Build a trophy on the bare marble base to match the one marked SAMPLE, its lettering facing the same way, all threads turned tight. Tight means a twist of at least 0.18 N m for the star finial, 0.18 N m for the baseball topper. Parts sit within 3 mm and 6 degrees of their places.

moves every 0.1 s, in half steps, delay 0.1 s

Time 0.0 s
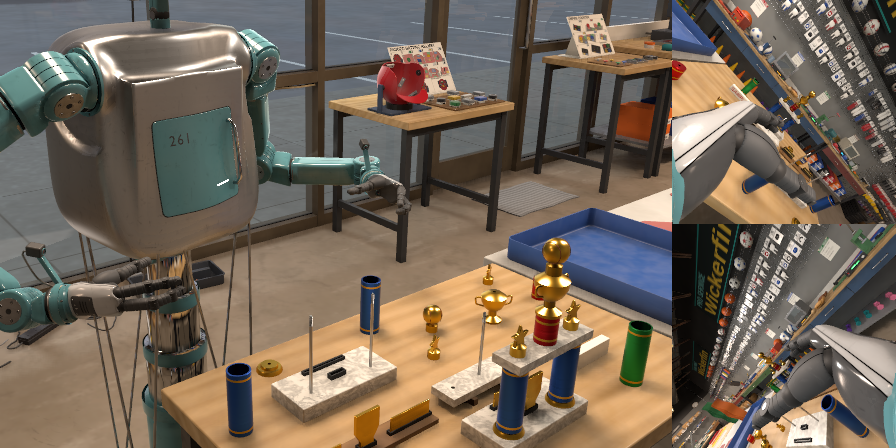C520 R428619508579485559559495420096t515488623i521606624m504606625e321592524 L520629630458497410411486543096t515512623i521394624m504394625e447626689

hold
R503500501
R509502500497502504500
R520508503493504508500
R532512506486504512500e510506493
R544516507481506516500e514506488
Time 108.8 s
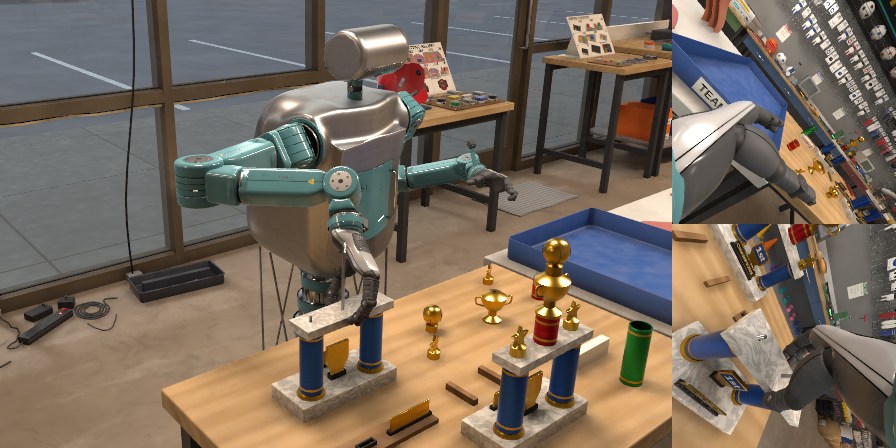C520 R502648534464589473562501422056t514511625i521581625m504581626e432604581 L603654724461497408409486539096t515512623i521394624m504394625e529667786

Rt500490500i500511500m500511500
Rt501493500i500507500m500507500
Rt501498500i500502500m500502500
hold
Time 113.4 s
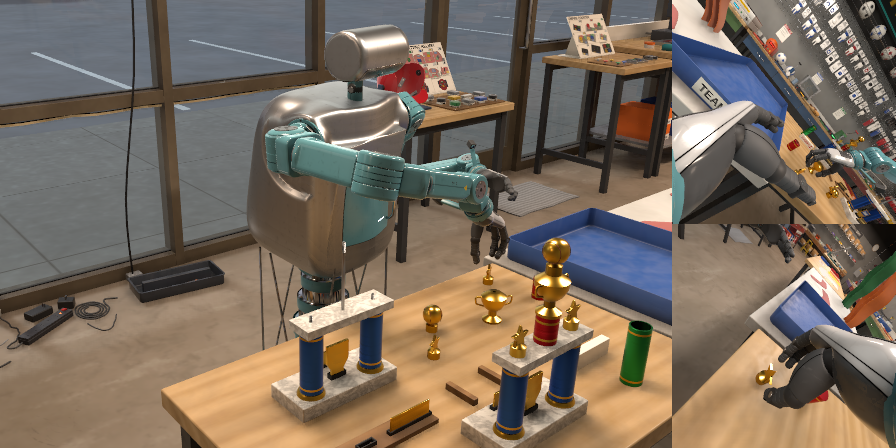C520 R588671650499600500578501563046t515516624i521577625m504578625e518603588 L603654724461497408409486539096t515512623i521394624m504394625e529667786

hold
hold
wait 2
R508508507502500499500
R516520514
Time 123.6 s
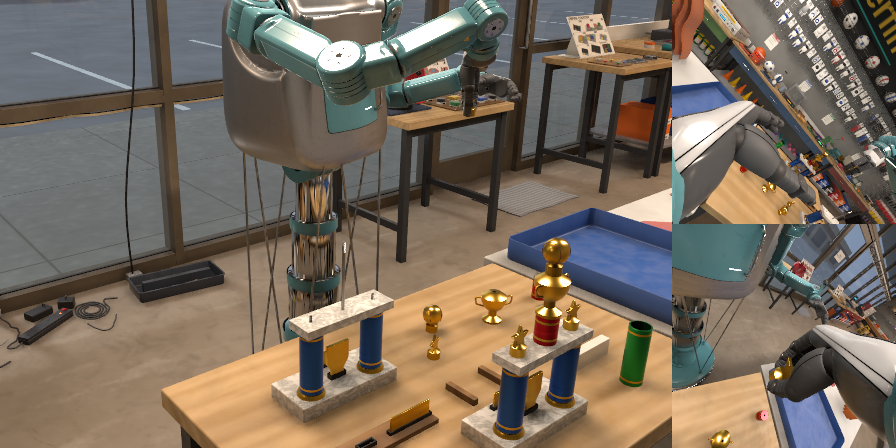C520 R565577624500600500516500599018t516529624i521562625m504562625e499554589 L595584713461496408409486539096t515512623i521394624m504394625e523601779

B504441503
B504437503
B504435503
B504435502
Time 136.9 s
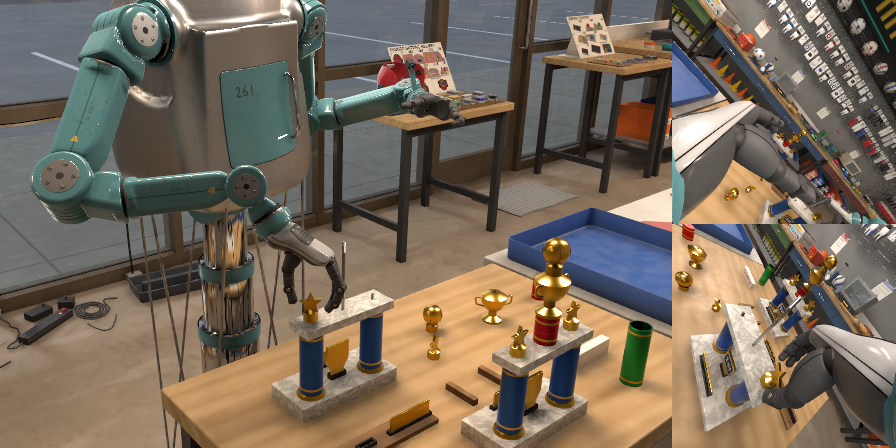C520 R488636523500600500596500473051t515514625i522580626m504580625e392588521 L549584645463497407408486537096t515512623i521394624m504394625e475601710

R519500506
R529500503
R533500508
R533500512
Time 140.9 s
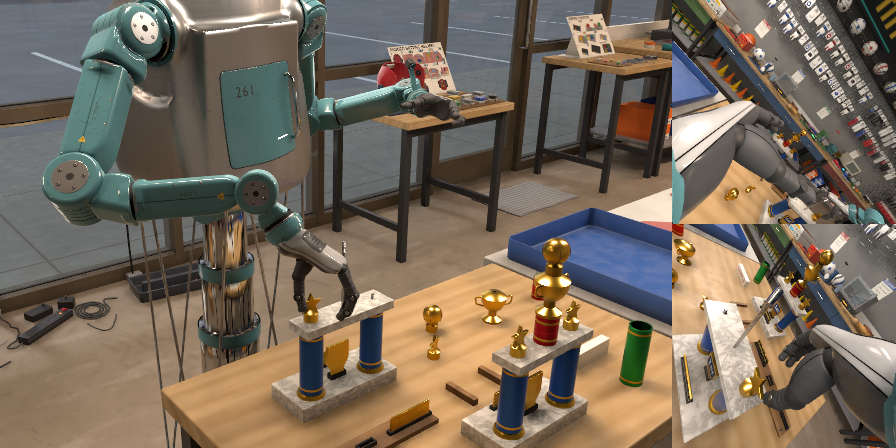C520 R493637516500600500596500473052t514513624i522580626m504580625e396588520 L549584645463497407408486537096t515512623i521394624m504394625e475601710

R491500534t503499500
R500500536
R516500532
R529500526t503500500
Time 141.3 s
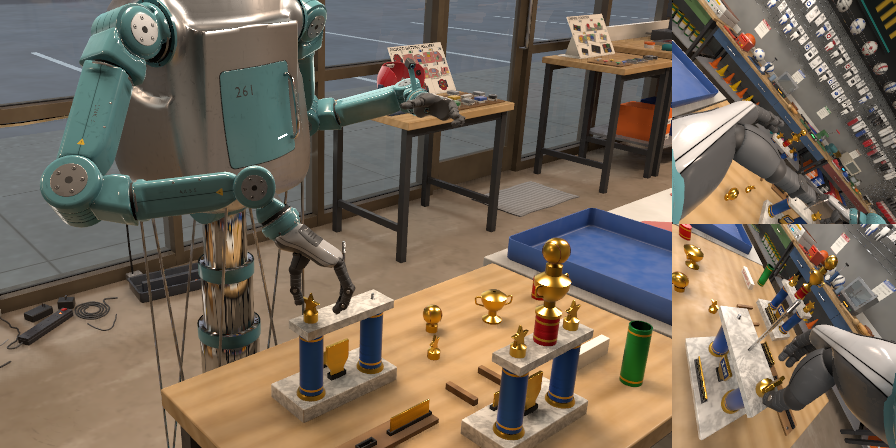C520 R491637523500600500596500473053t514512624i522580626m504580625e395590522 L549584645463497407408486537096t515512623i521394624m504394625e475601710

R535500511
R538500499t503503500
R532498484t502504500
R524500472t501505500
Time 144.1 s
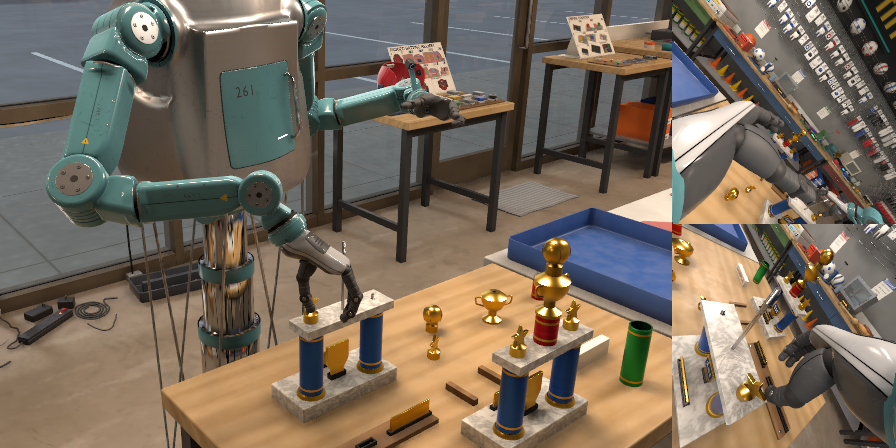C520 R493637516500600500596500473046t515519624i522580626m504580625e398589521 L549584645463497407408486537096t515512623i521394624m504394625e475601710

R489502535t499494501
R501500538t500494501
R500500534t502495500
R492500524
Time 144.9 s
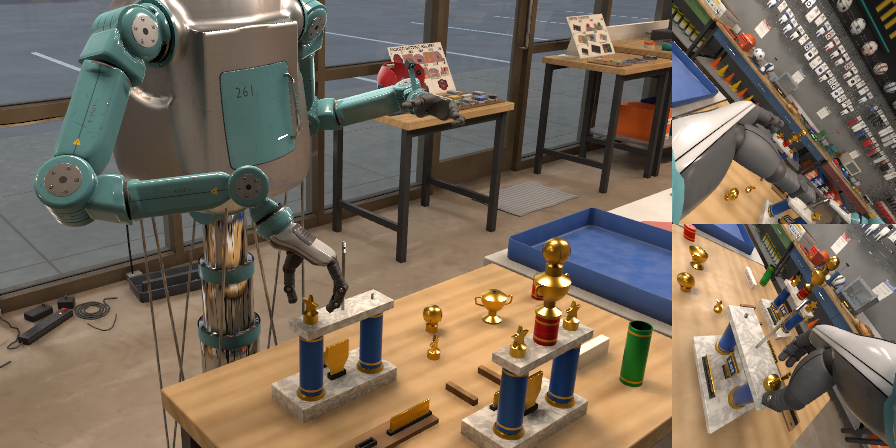C520 R488638524500600500597500475054t515511624i522580626m504580625e392590522 L549584645463497407408486537096t515512623i521394624m504394625e475601710

R498500496500448500500t500502500
R499500498502446499500
R499500498502462499500
R499498498500484500500
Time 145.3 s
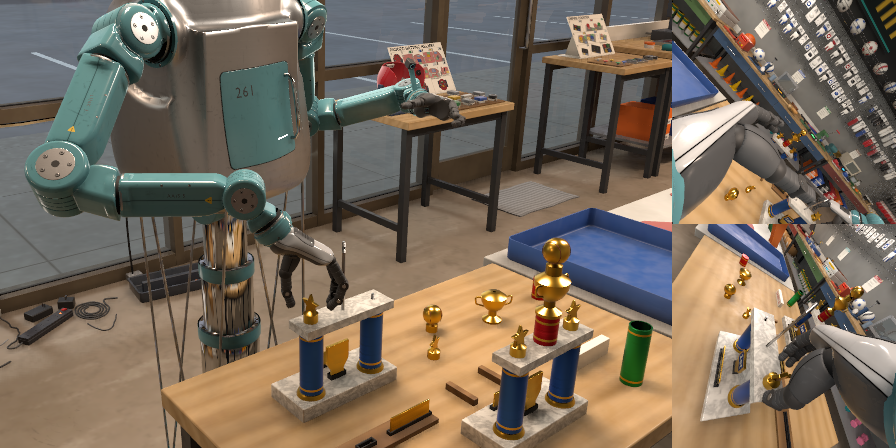C520 R487638524500600500599500511052t515513624i522580626m504580625e392583516 L549584645463497407408486537096t515512623i521394624m504394625e475601710

R498500501500496500500
R500500500
hold
Rt500501500i500498500m500499500
Rt500507500i500493500m500493500
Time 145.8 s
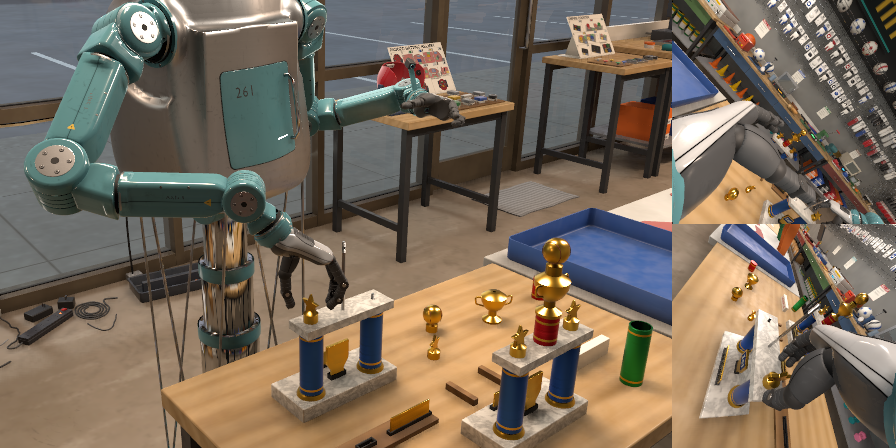C520 R487638524500600500599500515052t515513624i522580626m504580625e392582515 L549584645463497407408486537096t515512623i521394624m504394625e475601710

Rt500512500i500487500m500488500
Rt500512500i500487500m500488500
Rt500511500i500493500m500489500
Rt500505500i500494500m500495500
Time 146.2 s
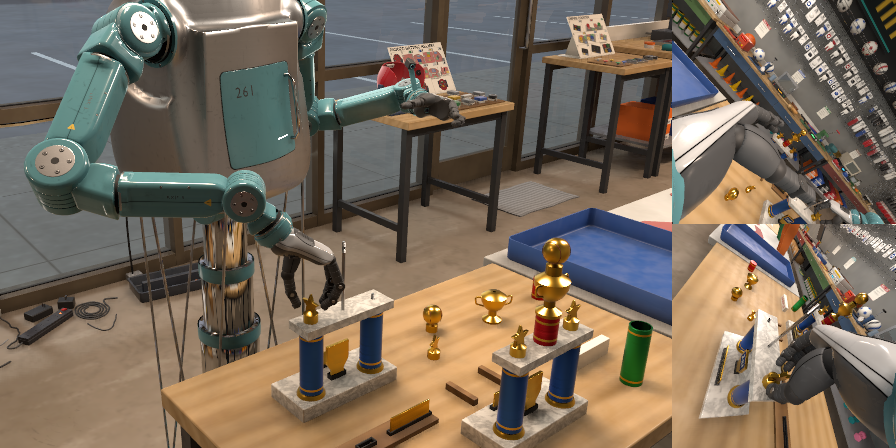C520 R487638524500600500599500515028t515525625i522567626m504568625e392582515 L549584645463497407408486537096t515512623i521394624m504394625e475601710

Rt500504500m500496500
Rt500501499i499497499
Rt501507498i499494498m500496499
R500500500500526500500t500502500i500499500m500499500
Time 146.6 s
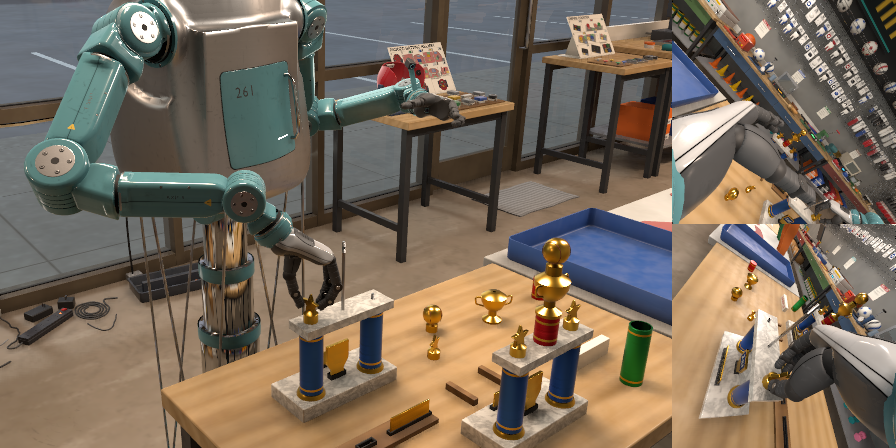C520 R487638524500600500599500515018t515529624i521563625m504563626e392582515 L549584645463497407408486537096t515512623i521394624m504394625e475601710

R503500501501562502500t500504499i500496499m500498499
R503500501500582500500t501508498i500495498m500496498
R504500498498588501500
R504500498498590501500
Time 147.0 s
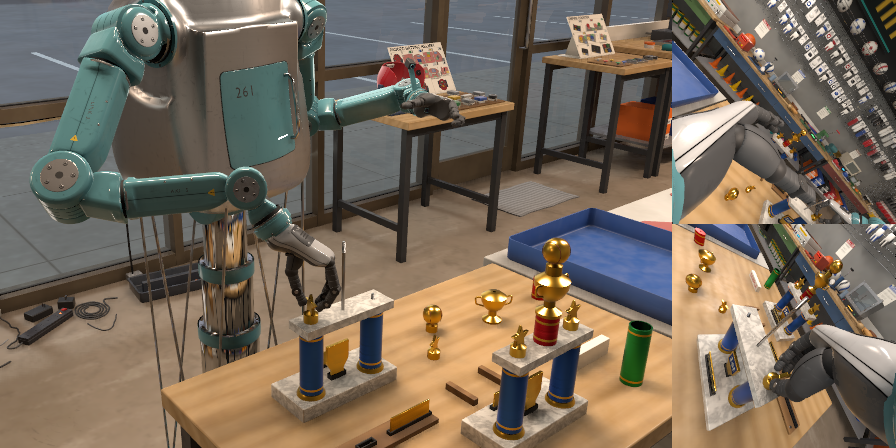C520 R488638524500600501595500470013t514532623i521557624m504563625e392588520 L549584645463497407408486537096t515512623i521394624m504394625e475601710

R505500497498590501500i500499500
R504500495498590501500t503506499
R503500496498590501500i500500501m500496499
R503500496498590501500t504505499i500501501
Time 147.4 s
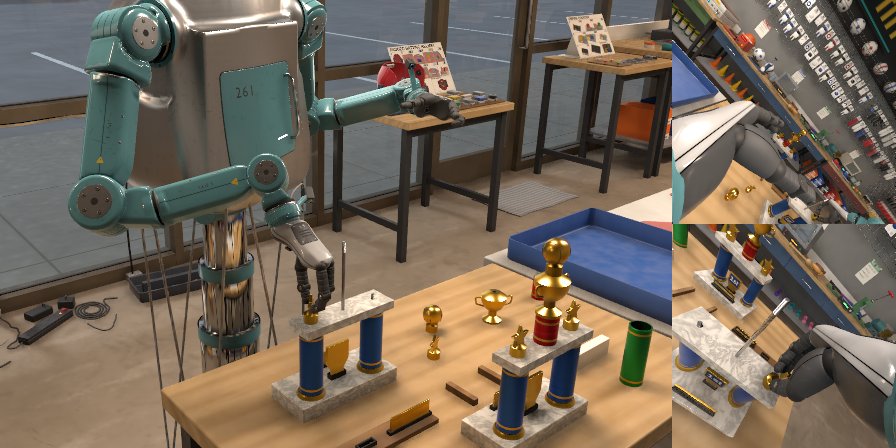C520 R488638523500600501557501418013t513531624i521555623m505563625e400601535 L549584645463497407408486537096t515512623i521394624m504394625e475601710

R502500495498588501500t504505499i500502501m499497499
R501500497498564501500t505503499i500502501
Ri500503501m499497499
Rt506502500
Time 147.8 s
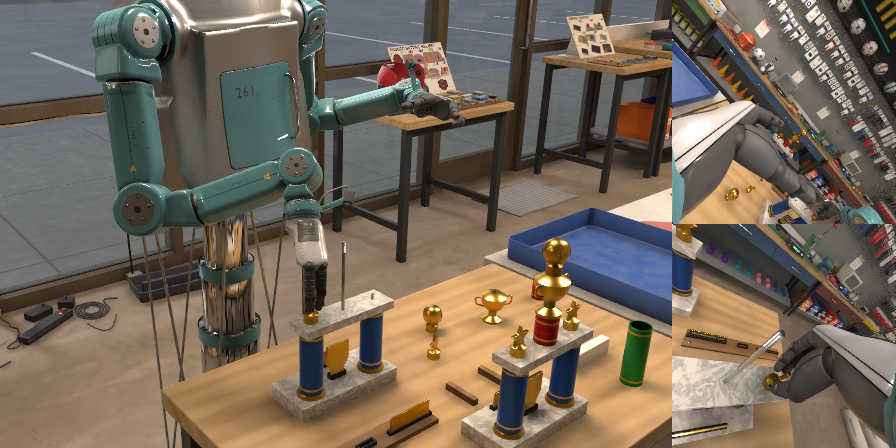C520 R489637523501600500508500400016t510530624i521557625m504565626e414607547 L549584645463497407408486537096t515512623i521394624m504394625e475601710

R498500501501502502500
Rt507504500
hold
R498500501500500500500t506503500
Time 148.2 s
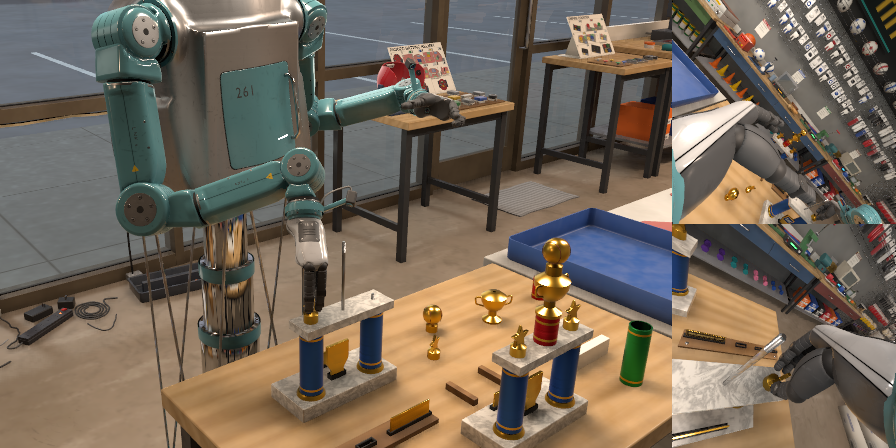C520 R489637523500600500507500400018t510529624i521559625m504565626e416607548 L549584645463497407408486537096t515512623i521394624m504394625e475601710

Rt503501500m500499500
Rt500499500m500501500
Ri500501500
Rt500498500i500502500m500502500
Rt501497500i500503500m500502500
Rt501495500i500505500m500504500
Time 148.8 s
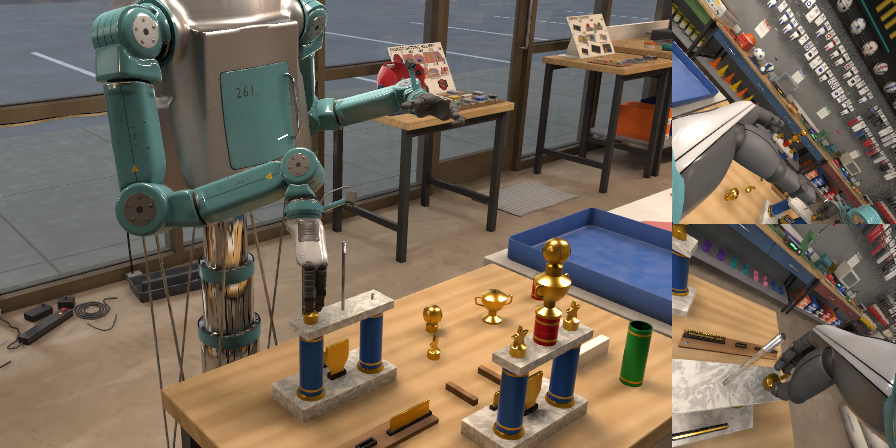C520 R489637523500600500507500400020t509528624i521560625m505566626e415607548 L549584645463497407408486537096t515512623i521394624m504394625e475601710

Rt503494500i500510500m499506499
Rt504496500m499506498
Rt504499500m499502499
hold
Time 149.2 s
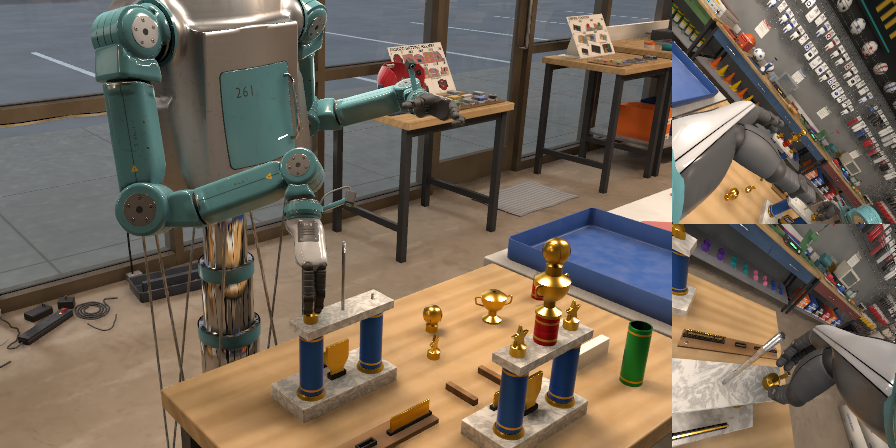C520 R489637523500600500507500400034t512522624i521569625m504572625e415607548 L549584645463497407408486537096t515512623i521394624m504394625e475601710

hold
R500482500m500499500e503494489
R500462500
R499454498499496498500
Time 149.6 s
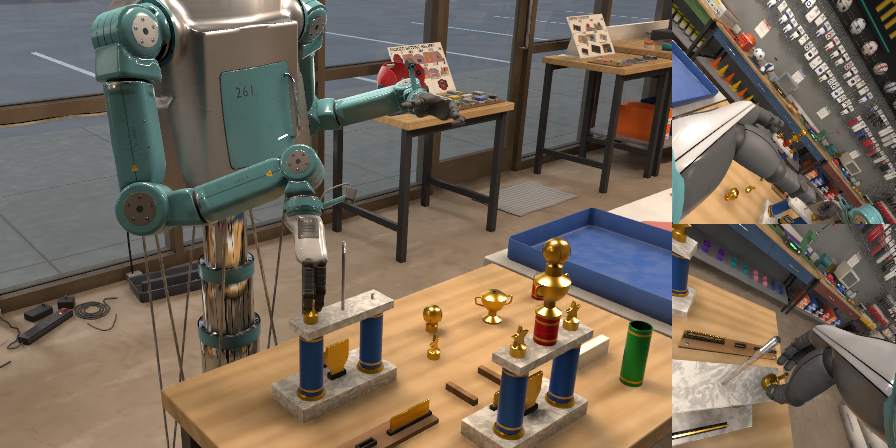C520 R489635523500600500507500400034t514522624i521571625m504572625e416606547 L549584645463497407408486537096t515512623i521394624m504394625e475601710

R499456498495492496500
R495456494492484493500
R490456489488476490500
R485458481486472487500
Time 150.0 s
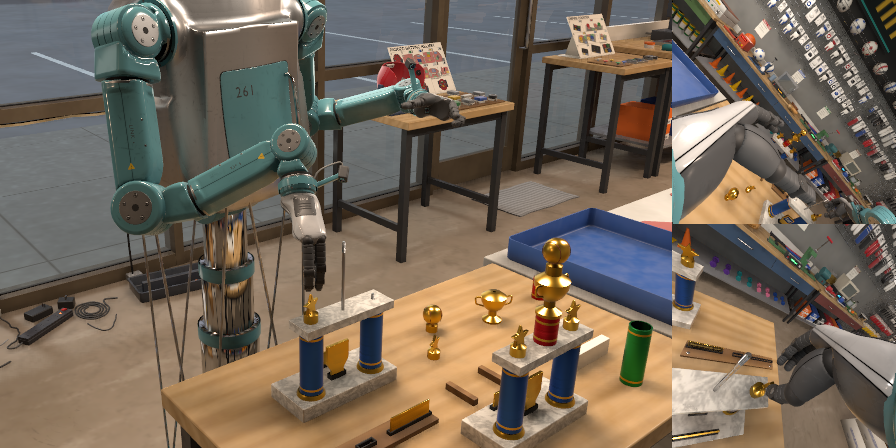C520 R488625522505600496516495401034t515522624i521571625m504572625e415605544 L549584645463496407408486537096t515512623i521394624m504394625e475601710

R481462472485470488500
R478466466483470489500
R476468463483472489500e423470456
R477470465483472489500
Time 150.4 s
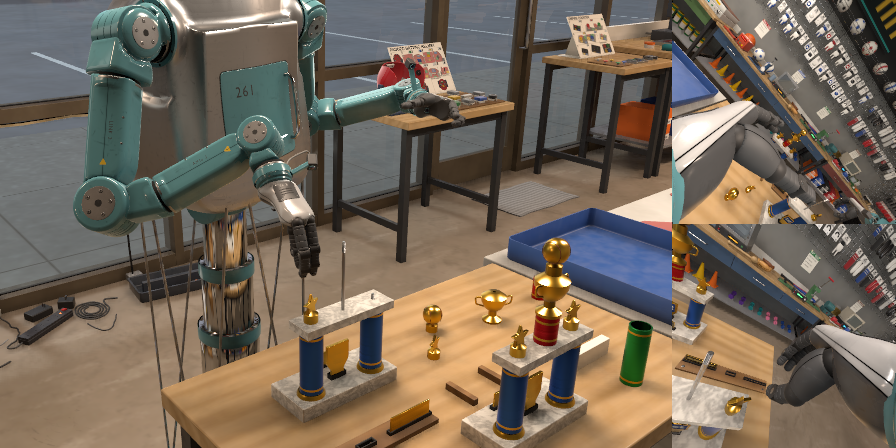C520 R484617515516598486536481409034t515522624i521571625m504572625e402602537 L549584645463496407408486537096t515512623i521394624m504394625e475601710

R478472466482474491500
R482478473485478492500
R488484481490484494500
hold
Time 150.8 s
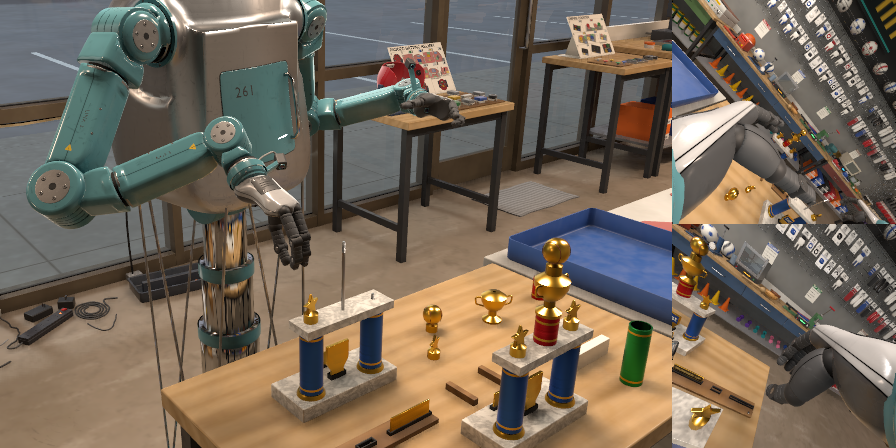C520 R480611508525594478550468420034t515522624i521571625m504572625e387594529 L549584645463496407408486537096t515512623i521394624m504394625e475601710

hold
hold
R500500500498500501500
hold
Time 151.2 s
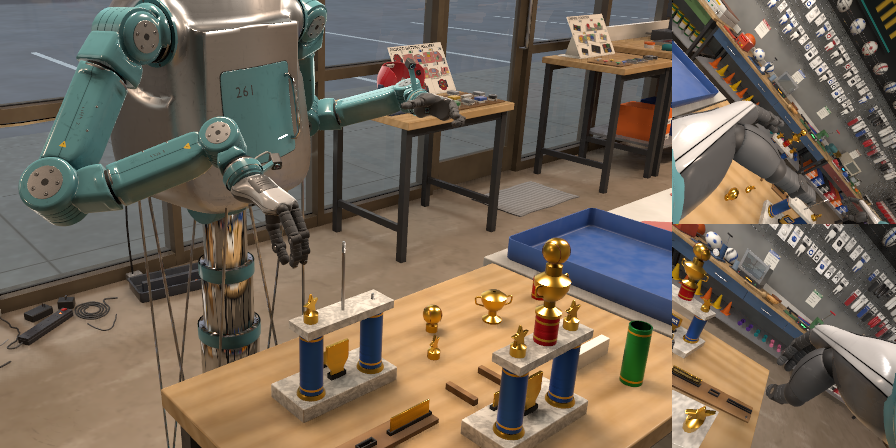C520 R480611508526594478551467421034t515522624i521571625m504572625e384592528 L549584645463497407408486537096t515512623i521394624m504394625e475601710

R499500498500500500500
hold
hold
B500500499
B500500492
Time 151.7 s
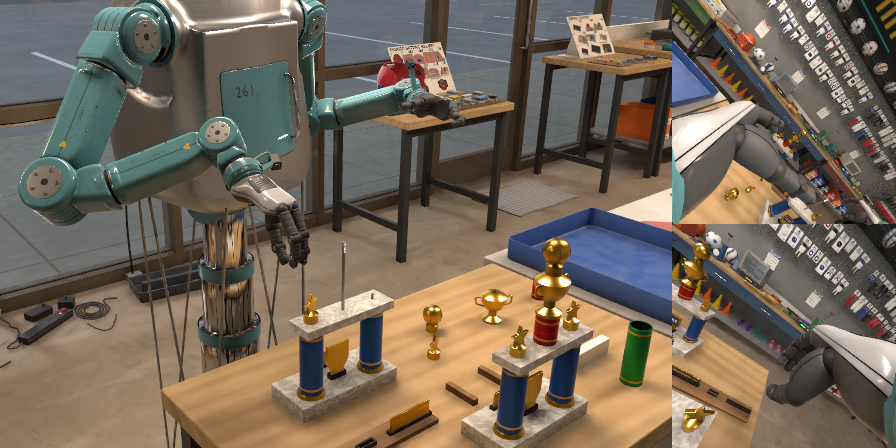C520 R480611507526594478552467421034t515522624i521571625m504572625e384592528 L549584645463497407408486537096t515512623i521394624m504394625e475601710

B500501480
B500501466
B500501453
B499502443
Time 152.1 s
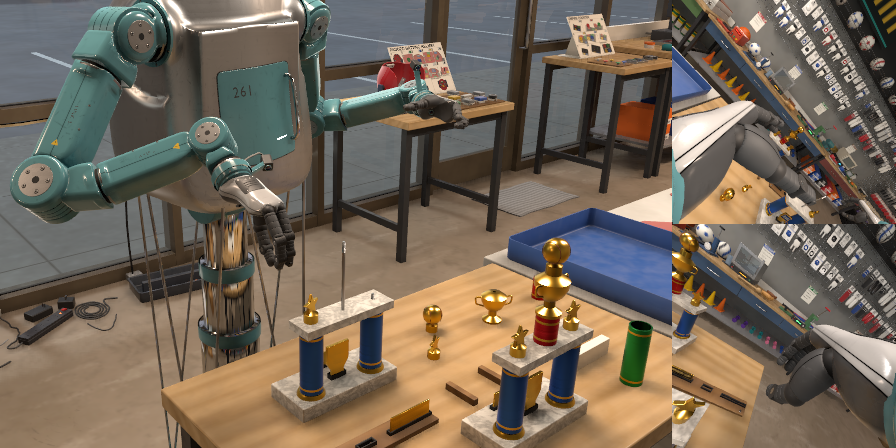C520 R473611505524594476547467418034t515522624i521571625m504572625e379592531 L550584639458497410411486543096t515512623i521394624m504394625e480601708

R500500500 B499502436
B500502431
B500502429
B500502431
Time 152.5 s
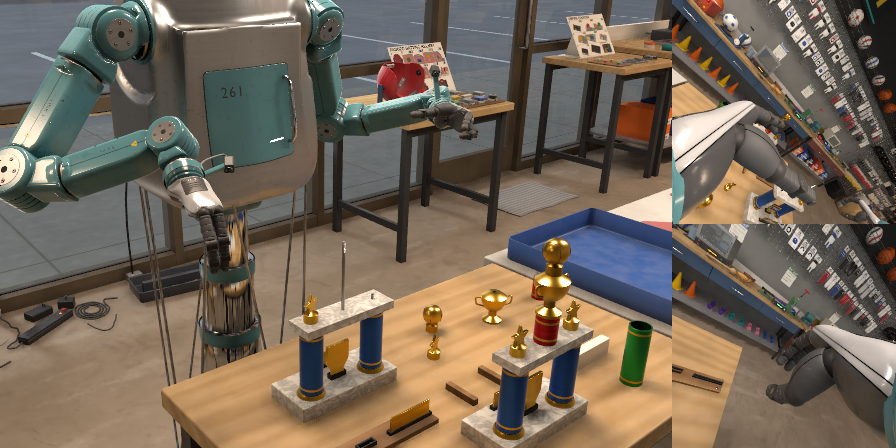C520 R449610501519594472530467410034t515522624i521571625m504572625e362592545 L551584617441496420421486559096t515512623i521394624m504394625e495601698

B500502436
B500502443
B499501452
B499501464
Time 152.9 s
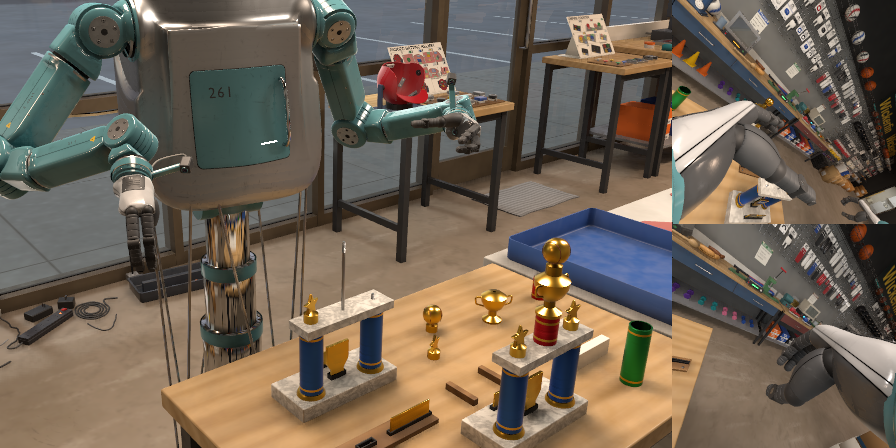C520 R424611502513594469511467406034t515522624i521571625m504572625e347592562 L547584595426496433434486574096t515512623i521394624m504394625e509601685

B500501477
hold
hold
hold
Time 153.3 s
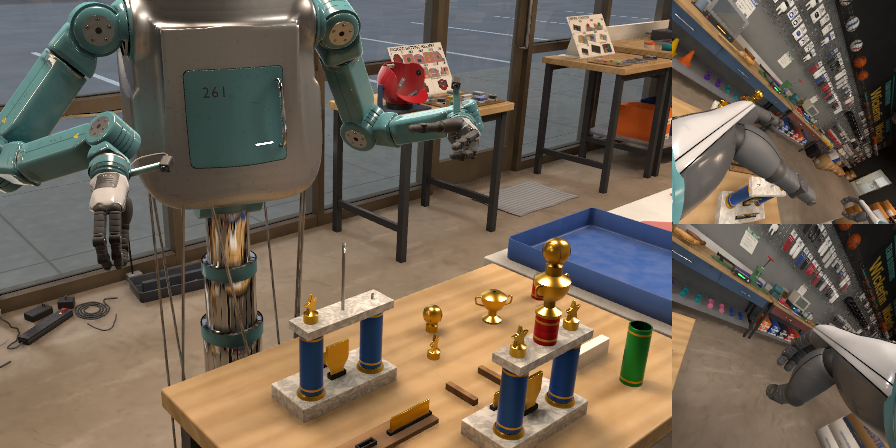C520 R415611503511594468504467406034t515522624i521571625m504572625e343592570 L544584586421497439440486579096t515512623i521394624m504394625e514601680

hold
hold
hold
L501508488504500495500t500498501i500502501m500503500
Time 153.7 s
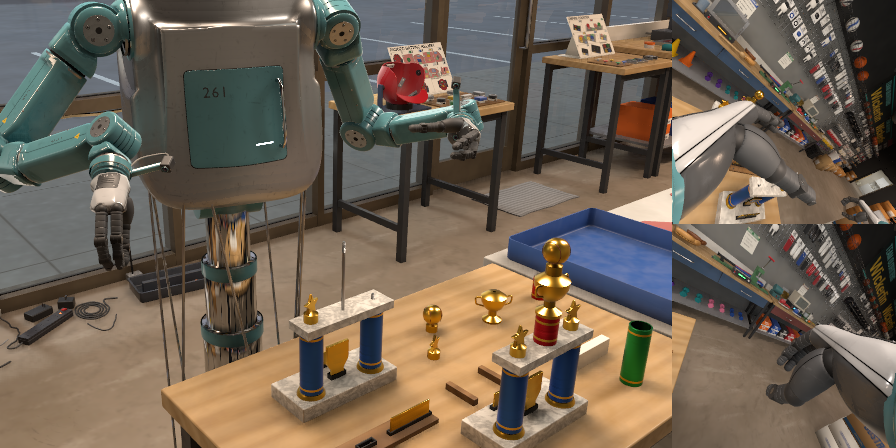C520 R415611503511594468504467406034t515522624i521571625m504572625e343592570 L544584587421497439440486579096t515512623i521394624m504394625e514601680

L500516478510500488500t500492501i500508501m500508500
L500526462516500483500t500489501i500511501m500512500
L501534450520500478500t500488500i500513500m500512500
L501540445523500475500t500488500i500511500m500512500
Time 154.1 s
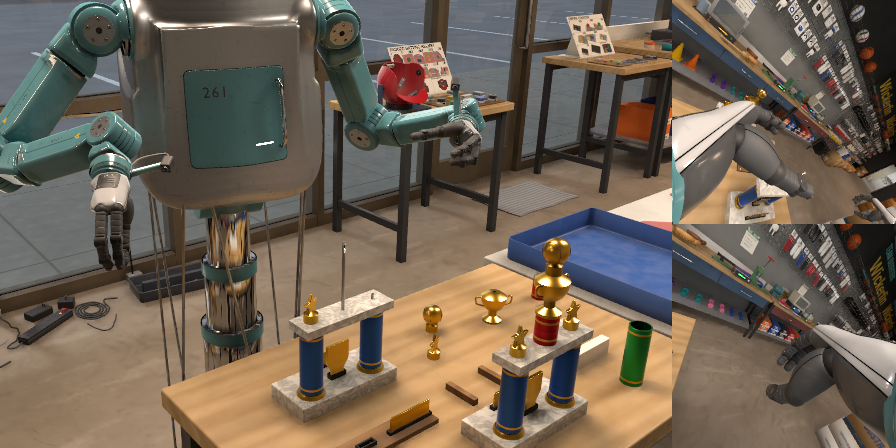C520 R415611503511594468504467406034t515522624i521571625m504572625e343592570 L544587582421506439439485578088t515505624i521403626m504401625e517600679

L500544448525498474500t500488500i500511500m500512500
L498554461526498471500t500486500i500512500m500512500
L498562474526498471500t500496500i500502500m500501500
L498566483524498472500t501484498i500509499m500504499
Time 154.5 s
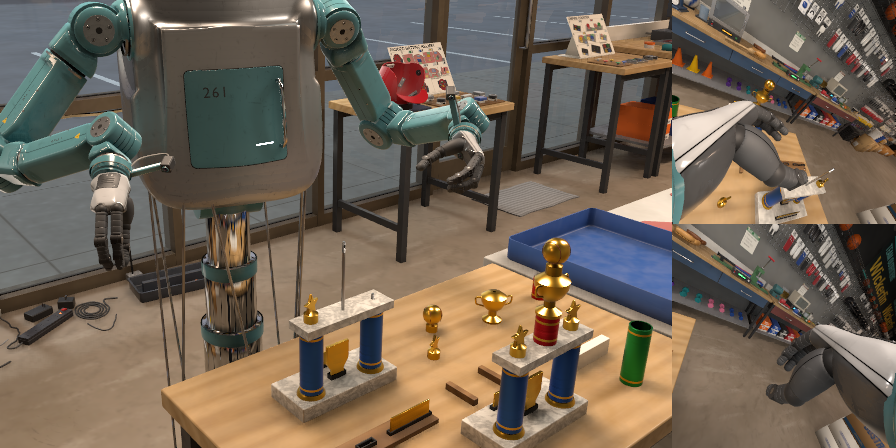C520 R415611503511594468504467406034t515522624i521571625m504572625e343592570 L545598571425532443436484575058t515490624i521417626m504416625e526598676

L497570490524498472500t500498500i500504500m500504500
L498570492524498472500t500498500i500504500m500505500
L497570495526498471500t500498500i500503500m500501500
L497570495526496473500t499501500i500499500m500502500
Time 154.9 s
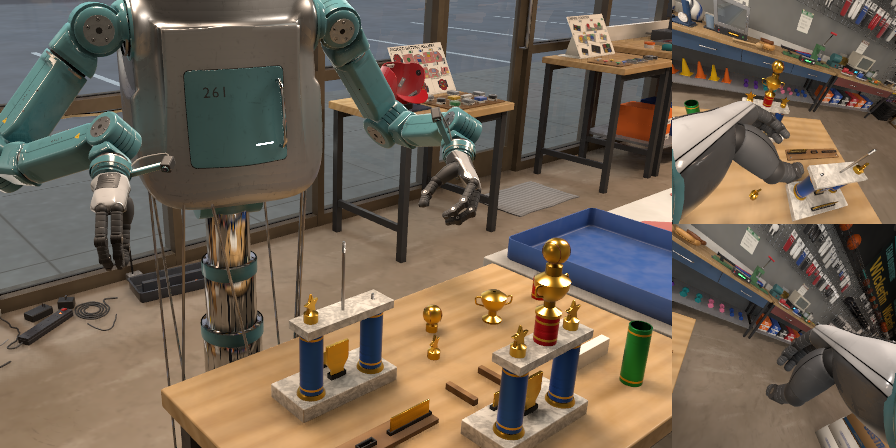C520 R415611503511594468504467406034t515522624i521571625m504572625e343592570 L544614569434557450432484571045t516483624i521423625m504421625e528597675

L497572495524496472500i500499500
L497572495524498472500
L497572495524498472500
L495572496524496472500
